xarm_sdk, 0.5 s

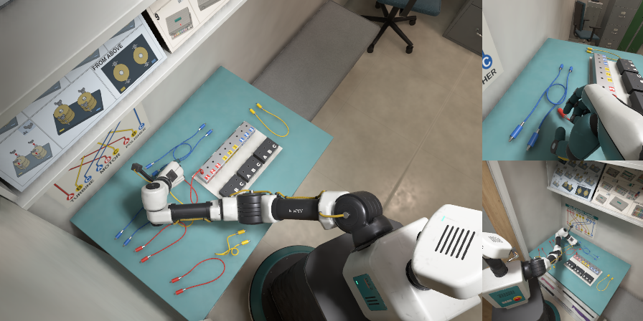R 421 -640 65, 16 -45 -88, -93 -37 2, 13, tips 17 27 106, 17 67 107, 6 43 75, -10 41 66, -22 39 59. Base. Camera 421 -103 1272, -21 -35 -91, -91 40 5
arm.set_servo_cartesian([421.4, -639.9, 64.6, 178.9, -28.6, -68.0])
arm.set_gripper_position(116)
arm.move_thumb(17.1, 27.0, 106.1)
arm.move_index(17.4, 67.1, 107.5)
arm.move_middle(6.1, 43.1, 74.5)
arm.move_ring(-9.8, 40.5, 66.2)
arm.move_little(-21.7, 39.0, 59.3)
base.move(0.0, 0.0, 0.0)

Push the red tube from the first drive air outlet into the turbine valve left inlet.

arm.set_servo_cartesian([369.3, -628.4, 42.7, 180.0, -32.1, -80.4])
arm.set_gripper_position(112)
arm.move_thumb(17.1, 26.0, 106.2)
arm.move_index(17.4, 67.0, 107.4)
arm.move_middle(5.5, 43.2, 74.1)
arm.move_ring(-9.9, 40.6, 66.2)
arm.move_little(-21.5, 39.0, 59.2)
base.move(0.1, 0.1, 0.0)
